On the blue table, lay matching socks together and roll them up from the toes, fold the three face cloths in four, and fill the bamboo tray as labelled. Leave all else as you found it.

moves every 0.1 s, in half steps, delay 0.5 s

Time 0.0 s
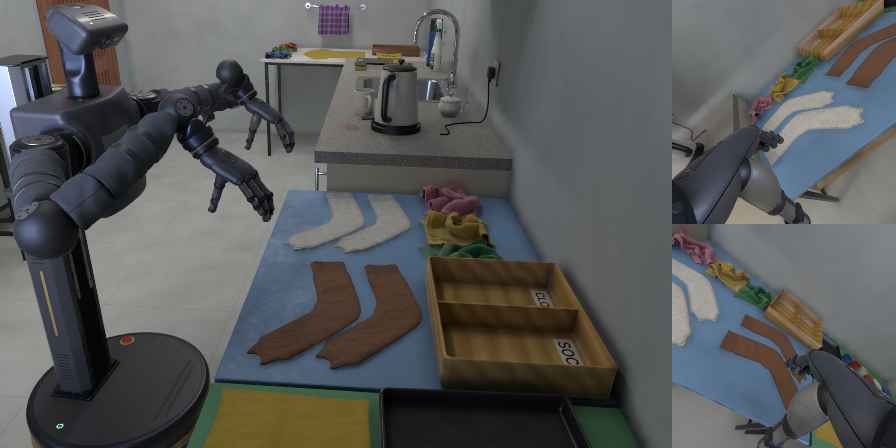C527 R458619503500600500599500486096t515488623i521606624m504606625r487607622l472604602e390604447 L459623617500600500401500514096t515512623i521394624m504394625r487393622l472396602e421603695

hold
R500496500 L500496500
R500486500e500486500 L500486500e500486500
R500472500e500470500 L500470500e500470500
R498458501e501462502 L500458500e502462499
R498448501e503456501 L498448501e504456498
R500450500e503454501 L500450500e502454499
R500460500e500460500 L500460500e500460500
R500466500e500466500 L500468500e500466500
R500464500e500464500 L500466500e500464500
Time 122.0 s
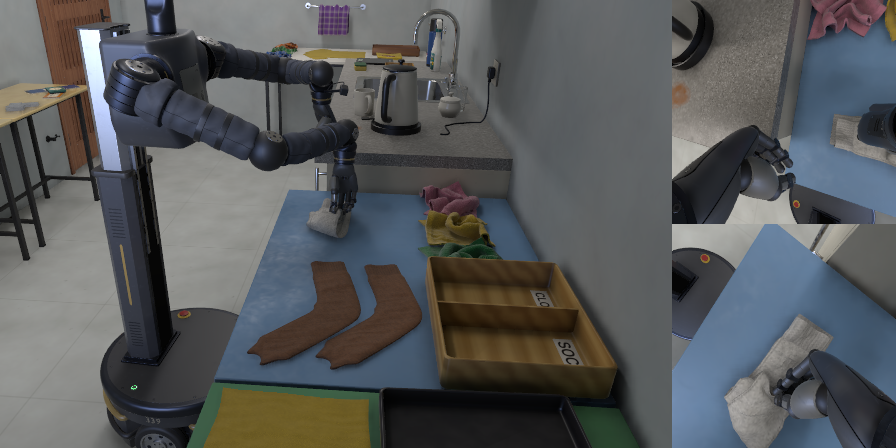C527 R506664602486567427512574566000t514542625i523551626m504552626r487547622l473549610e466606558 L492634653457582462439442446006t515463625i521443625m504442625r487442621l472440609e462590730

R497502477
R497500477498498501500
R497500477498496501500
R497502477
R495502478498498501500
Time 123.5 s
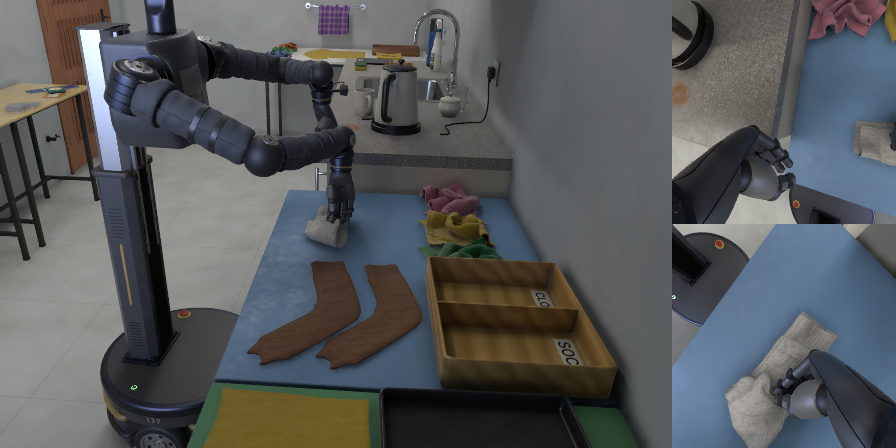C527 R504664587491565425507576565000t514542625i523551626m504552626r487547622l473549610e465605544 L492634653457582462439442445006t515463625i521443625m504442625r487442621l472440609e462590730

L525526469489484505500e513512482
L525530465489482505500
L522532464489482505500
L520532465489482505500
L520530465489482505500
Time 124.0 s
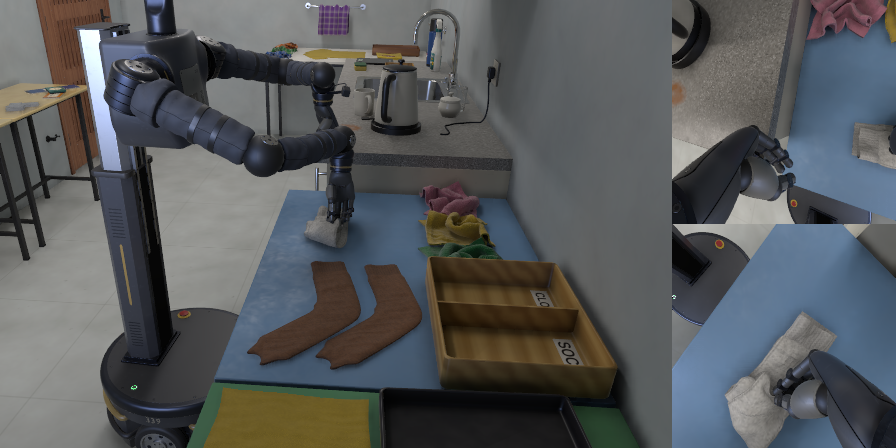C527 R504664587491565425507576565000t514542625i523551626m504552626r487547622l473549610e465605544 L495637649457579457443439445006t515463625i521443625m504442625r487442621l472440609e464592728

L518532464488482506500
L515532463488482504500
L511534465488484504500
L510532463489484505500
L508532462491484505500
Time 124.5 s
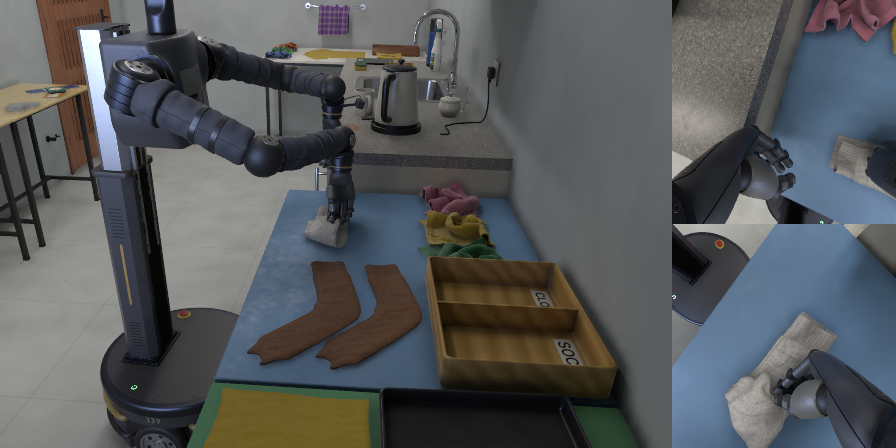C527 R504664587491565425507576565000t514542625i523551626m504552626r487547622l473549610e465605544 L501645639461572442456430443006t515463625i521443625m504442625r487442621l472440609e467598722

L507532461492486502500
L502534461492486502500
L502534461492488502500
L501536462493490504500
L500536464495490503500
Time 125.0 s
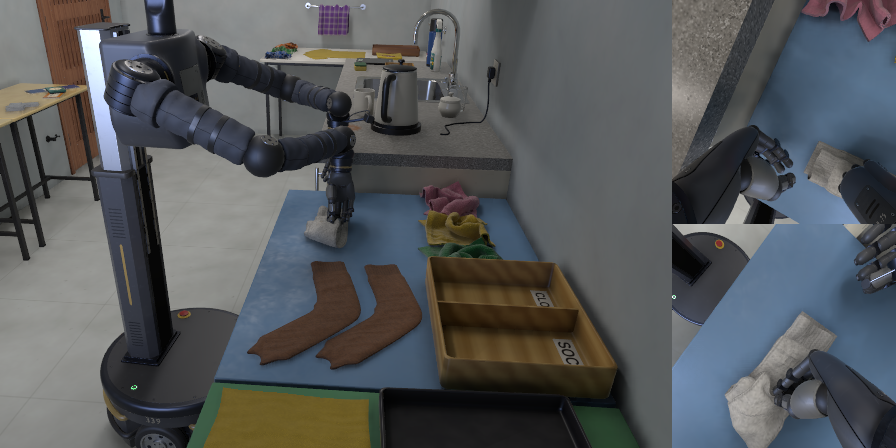C527 R504664587491565425507576565000t514542625i523551626m504552626r487547622l473549610e465605544 L505653630467564430468423445006t515463625i521443625m504442625r487442621l472440609e468605716

L500530473
L501520479
L500512491
hold
L500500500
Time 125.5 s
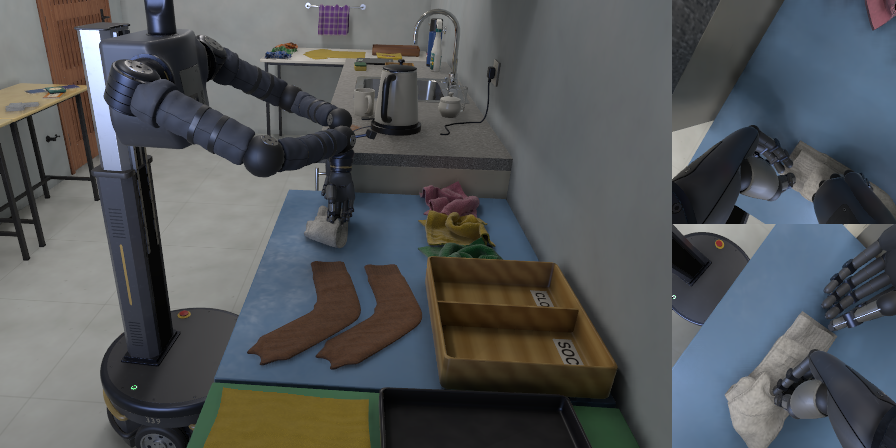C527 R504664587491565425507576565000t514542625i523551626m504552626r487547622l473549610e465605544 L506662619474558423476419447006t515463625i521443625m504442625r487442621l472440609e468612709

hold
hold
L500502500
hold
hold
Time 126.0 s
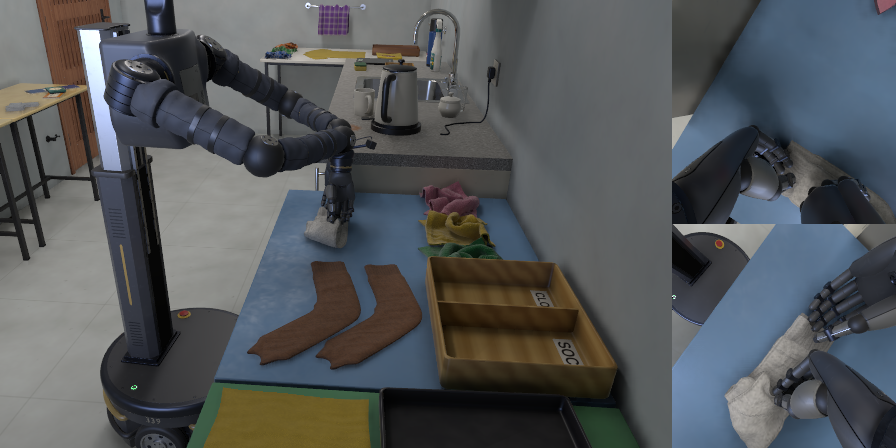C527 R504664587491565425507576565000t514542625i523551626m504552626r487547622l473549610e465605544 L506666615475557422477418447005t515463625i521443625m504443625r487442621l472440609e468614707

L499502498m500498501
L499504498
hold
Lm500497501
hold
Lm500496502
Lm500495502
hold
Lm500495502
hold
Lm500494502
hold
R500500496
R498500492 Lm500494502
R498498487
R500498482 Lm499493502
R501498479
R499498480
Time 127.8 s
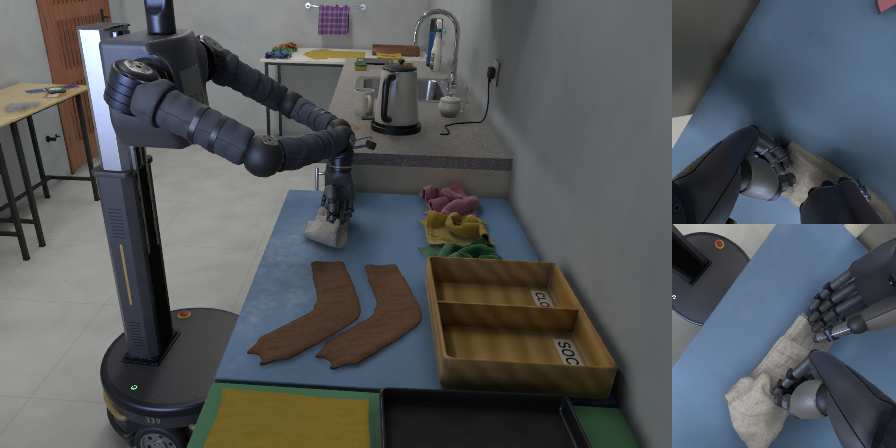C527 R504664587491565425507576565000t514542625i523551626m504552626r487547622l473549610e465605543 L506666615475558422477418447005t515463625i521443625m504444625r487442621l472440609e468614707

R497498481
R498498479 Lm500493502
R500498482
R500500487 L498502501
hold
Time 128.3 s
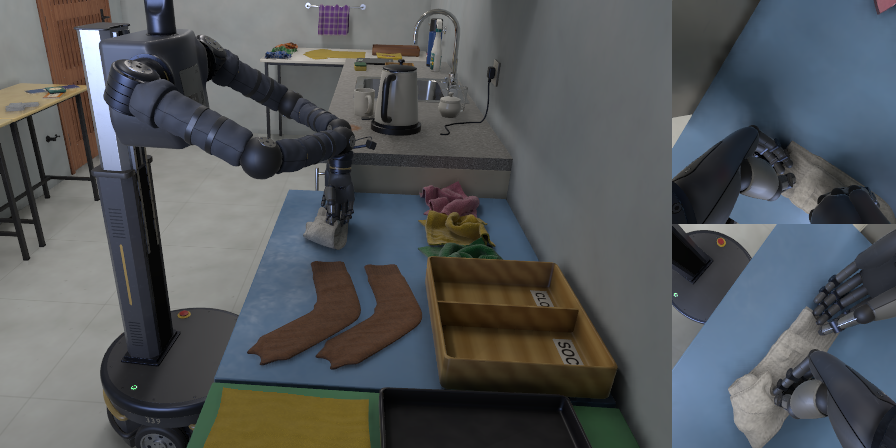C527 R504664582491565425507576565000t514542625i523551626m504552626r487547622l473549610e464605539 L506666615475558422477418447005t515463625i521443625m504443625r487442621l472440609e469614707

R499500498
L501504502m500494503
hold
hold
hold
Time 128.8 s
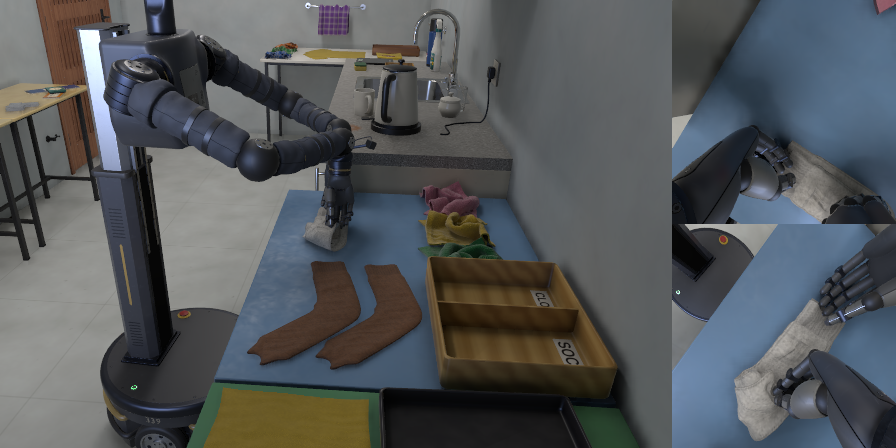C527 R503663578491565425507576565000t514542625i523551626m504552626r487547622l473549610e463604536 L506666615475558422477418447006t515463625i521443625m504443625r487442621l472440609e469614707

hold
hold
Lm499494501
hold
hold
hold
hold
hold
Lm500494502
hold
hold
hold
hold
Lm500494503
hold
hold
Lm500494502
hold
hold
hold
Lm500494501
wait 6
Lm499494502
hold
hold
hold
R502500499504502500500 L498500501m500493503
R502498499513506500500 L498496501
R501498497521508501500 L500492500
R502498495527512500500 L500488500m500496501
R500498496530514501500 L500484500
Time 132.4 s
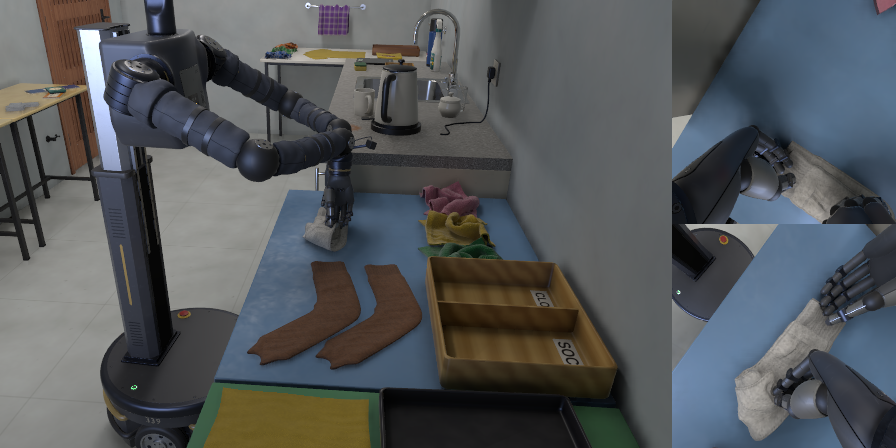C527 R503663578491565425507576565000t514542625i523551626m504552626r487547622l473549610e463604536 L506666615475557422477418447006t515463625i521443625m504443625r487442621l472440609e469614707

R501496497531514500500 L498480496497500499500m500504498
R501498497530512498500 L494478488m500505498
R500500496530512498500 L487478480497500499500m500505498
R500502496529514499500 L483476471
R503502496529514499500e473510469 L480476465497500499500
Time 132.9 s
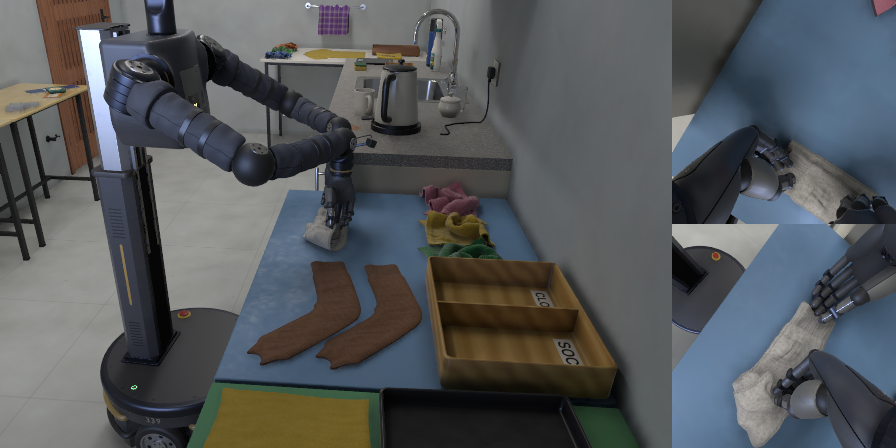C527 R504663578485579440514562578000t514542625i522551626m504552626r487547622l473549610e459606528 L506664615475557422477418447009t515463625i521443625m504437627r487442621l472440609e469613707

R503502496530512498500 L479480464496500497500
R502500495530514498500 L479486464
R500502496530514498500 L481490463497500499500
R500504496529514496500 L484492465497498499500
R498504496529512494500 L483492466495498498500
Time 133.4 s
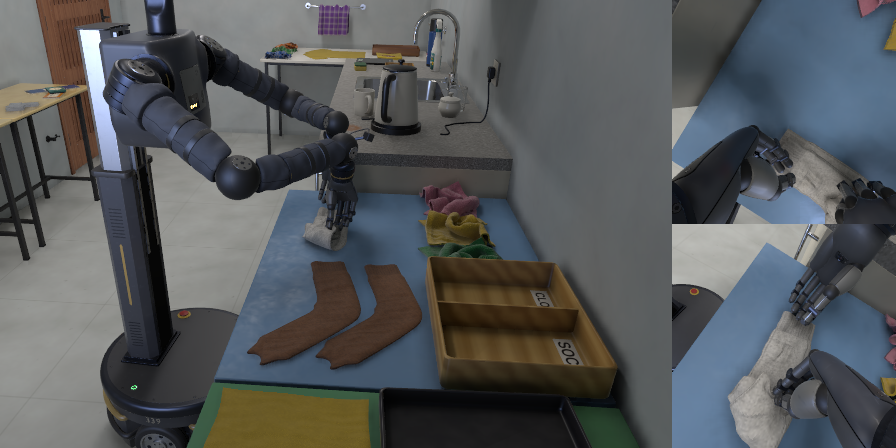C527 R504664578480592467525537589000t514542625i522550626m504552626r487547622l473549610e452610519 L503657609476556421476417449006t515463625i521443625m504442625r487442621l472440609e470613705

R497504495529512494500 L483494466
R499506494529514494500 L482494464497498499500
R500506496529514494500 L484496465497498499500
R498506496524510494500 L489498470497498499500
R499506498516508496500 L491500478497498499500e505500488
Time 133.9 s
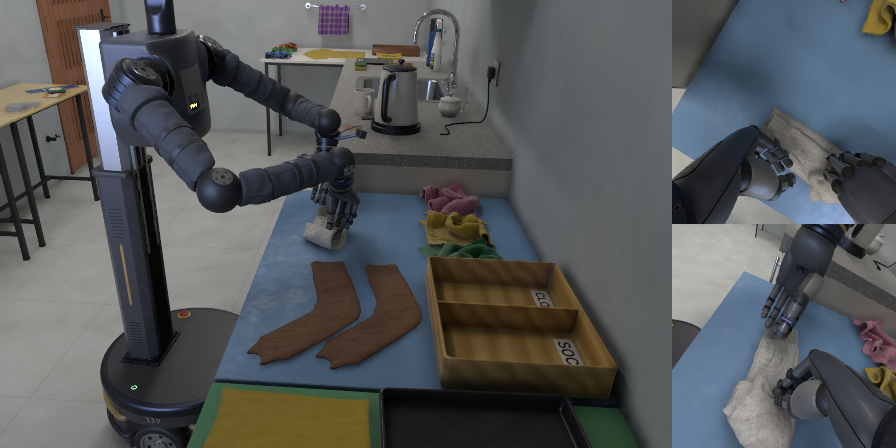C527 R504664578481598497537510592000t514542625i522550626m504552626r487547622l473549610e442615512 L498654599477554419475416452006t515463625i521443625m504442625r487442621l472440609e472615699

R500504500508504498500 L495500489e504498495
hold
hold
hold
hold
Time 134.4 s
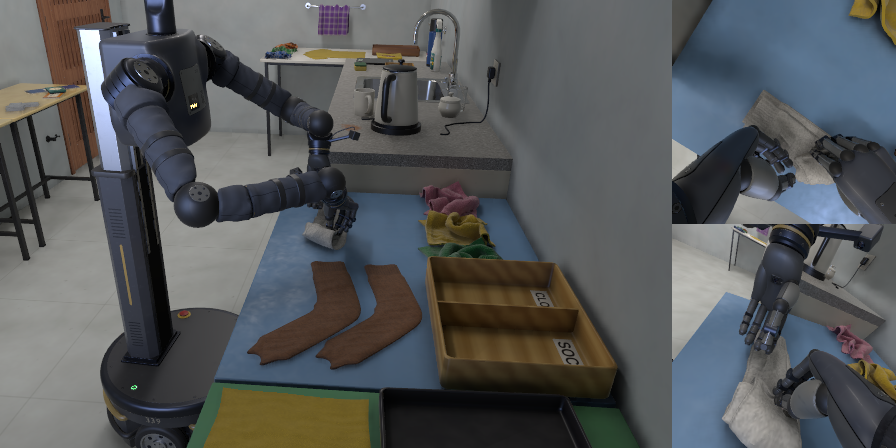C527 R504665578486597520546489588000t514542625i522550626m504552626r487547622l473549610e433621508 L494653591479552417475415453006t515463625i521443625m504442625r487442621l472440609e473616694

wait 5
L499500489500502500500
L498500479
L496502471501502502500
L495504464501502502500
L496506466501504502500
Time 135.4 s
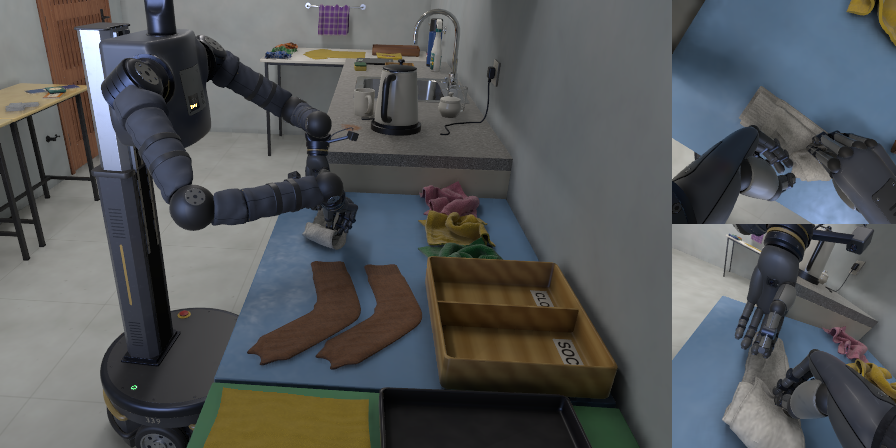C527 R504665578487597522547487587000t514542625i522550626m504552626r487547622l473549610e432621508 L494653590479552417475415454006t515463625i521443625m504442625r487442621l472440609e473616694

L497508472
L500512482
L500518487500502500500
L502526490
L503534492
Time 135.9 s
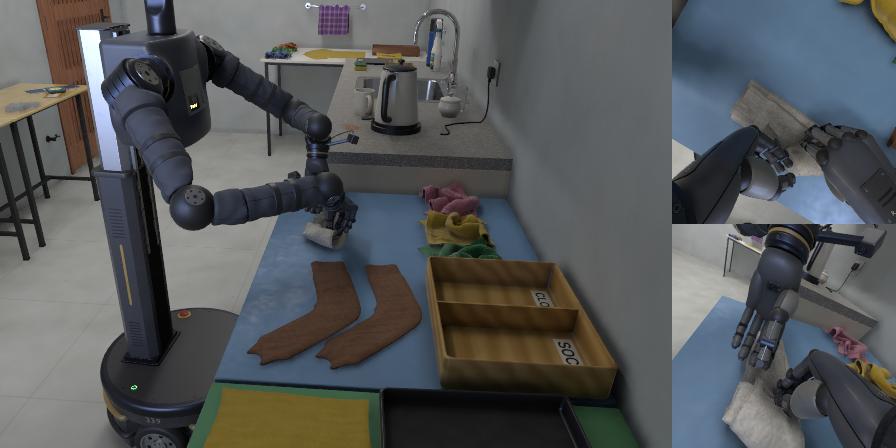C527 R504665578487597522547487587000t514542625i522550626m504552626r487547622l473549610e432621508 L493654582476552418475415454006t515463625i521443625m504442625r487442621l472440609e475617686

L502532495
L501524497
L500512500
hold
hold
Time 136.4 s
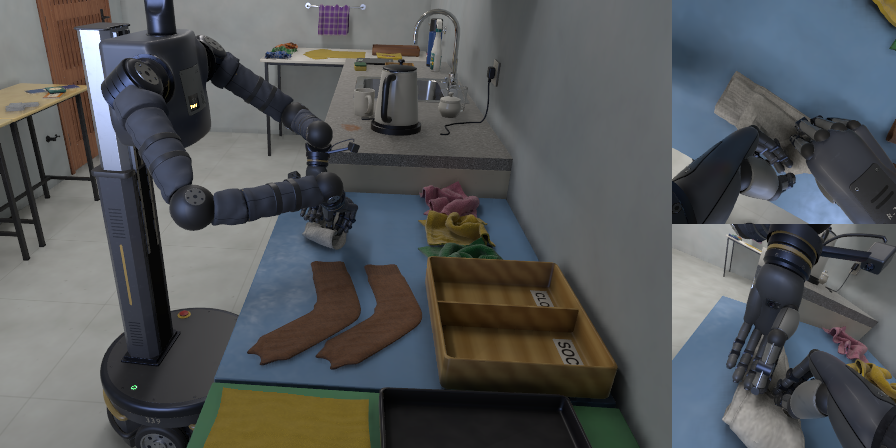C527 R504665578487597522547487587000t514542625i522550626m504552626r487547622l473549610e432621508 L493659579475552418474415454006t515463625i521443625m504442625r487442621l472440609e474619682

Li499499501
hold
Lm500500501
L500502500
hold
Li501499500m500499500
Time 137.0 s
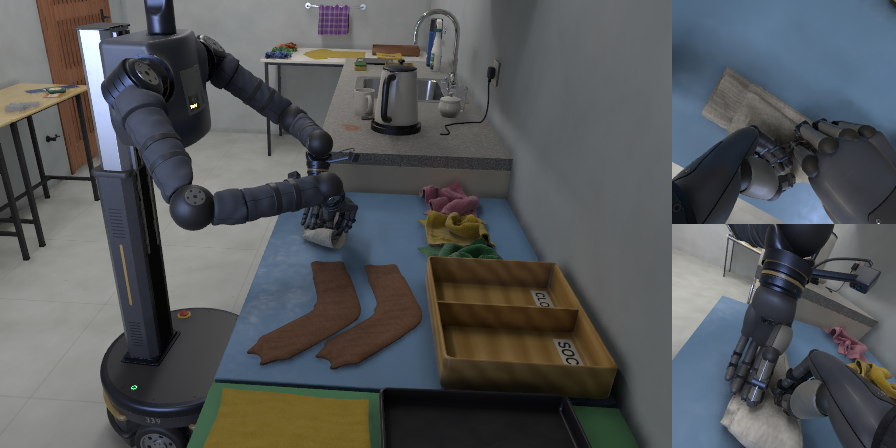C527 R504665578487597522547487587000t514542625i522550626m504552626r487547622l473549610e432621508 L493664578475552418474415454005t515463625i521443625m504443625r487442621l472440609e473621681

hold
hold
hold
L500502500
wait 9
Lm501498500
hold
R500500500t502516493i498492496m500495497r500502500l499502500
Rt501505497i498500499m500501498r500508500l499506500
R500498500t501494499i499511501m500507499r500512500l499512500 Li499499501m499499501
R502496499t501490500i499510500m500509500
Rt501489501i500509499m500508500r500509500
Rt500490501i500504499m500504500l501505500
Ri500501500
Rt500495500 Li501498500m500500501
